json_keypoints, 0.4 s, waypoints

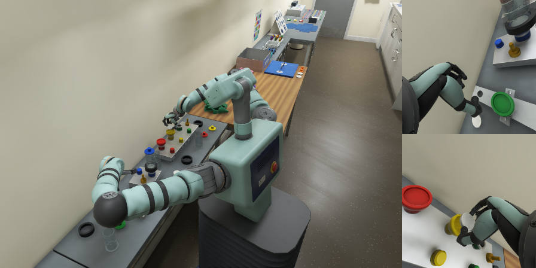R 598 -165 914, 0 0 -100, 100 7 0, 19, tips 14 17 91, 14 60 92, 5 38 53. L 479 312 913, 0 0 -100, -93 37 0, 30, tips 13 -10 91, 13 -69 91, 5 -37 62. Base. Camera -326 794 1764, 49 -67 -56, -80 -60 2
{"right": {"points": [597.6, -165.1, 1034.0, 578.5, -166.5, 913.9, 617.8, -163.8, 914.1], "thumb": [13.9, 16.9, 90.8], "index": [14.1, 60.1, 91.7], "middle": [5.2, 37.9, 52.6]}, "left": {"points": [478.3, 312.4, 1033.5, 455.3, 321.1, 913.4, 501.8, 302.6, 913.5], "thumb": [13.0, -10.0, 90.9], "index": [12.8, -68.7, 91.0], "middle": [5.2, -36.7, 62.1]}, "base": [0.0, 0.0, 0.000]}

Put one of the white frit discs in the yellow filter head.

{"right": {"points": [598.1, -167.0, 1032.9, 586.3, -167.5, 912.9, 610.9, -165.9, 913.0], "thumb": [13.7, 21.2, 89.6], "index": [14.8, 54.8, 90.3], "middle": [5.2, 38.0, 52.5]}, "left": {"points": [478.0, 311.8, 1033.4, 455.2, 320.6, 913.4, 501.4, 302.1, 913.5], "thumb": [12.4, -9.5, 91.2], "index": [12.6, -68.7, 90.9], "middle": [4.9, -36.6, 62.4]}, "base": [0.1, 0.1, 0.001]}
